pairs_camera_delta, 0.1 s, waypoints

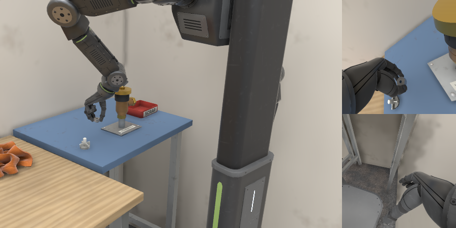R 244 263 1576, -26 96 3, -58 -18 80, 81, tips 13 -10 103, 18 89 104, 3 90 105, -11 90 102, -24 88 86. L -277 16 1379, 0 95 32, 95 10 -31, 17, tips 13 -24 104, 20 -53 105, 4 -53 105, -8 -36 47, -18 -35 43. Base. Camera 1402, 6 -94 -34

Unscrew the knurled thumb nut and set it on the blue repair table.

R: position x=+0 y=+0 z=+1 | L: position x=-8 y=+41 z=+7 rotation rx=-0.2 ry=+5.7 rz=+2.7 grip=-15 thumb thumb_x=+2 thumb_y=-13 thumb_z=-4 index index_x=-1 index_y=+8 index_z=-3 middle middle_x=+0 middle_y=+5 middle_z=-2 ring ring_x=+0 ring_y=+0 ring_z=+0 little little_x=+1 little_y=+1 little_z=+0 | base forward=+1 left=+0 turn_left=+0.0
